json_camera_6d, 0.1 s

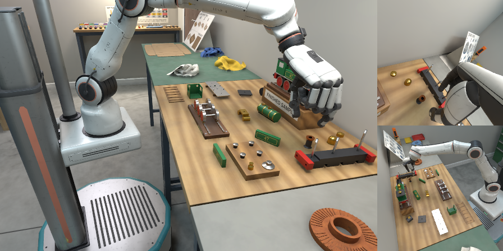R 339 -27 674, 1 89 46, 62 36 -70, 32, tips 22 30 177, 21 103 178, 9 62 105, -14 57 94, -30 55 85. Base. Camera 1260, 1 -88 -48
{"arm": {"position": [0.339, -0.027, 0.674], "rotation": [0.786, -0.292, 0.545, 0.618, 0.361, -0.698], "gripper": 0.032, "thumb": [0.022, 0.030, 0.177], "index": [0.021, 0.103, 0.178], "middle": [0.009, 0.062, 0.105], "ring": [-0.014, 0.057, 0.094], "little": [-0.030, 0.055, 0.085]}, "base": [0.000, 0.000, 0.000]}

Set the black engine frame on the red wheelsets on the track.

{"arm": {"position": [0.357, -0.027, 0.650], "rotation": [0.871, -0.231, 0.433, 0.491, 0.394, -0.777], "gripper": 0.025, "thumb": [0.022, 0.035, 0.176], "index": [0.022, 0.097, 0.177], "middle": [0.009, 0.062, 0.104], "ring": [-0.014, 0.058, 0.092], "little": [-0.030, 0.056, 0.084]}, "base": [0.000, 0.000, 0.000]}
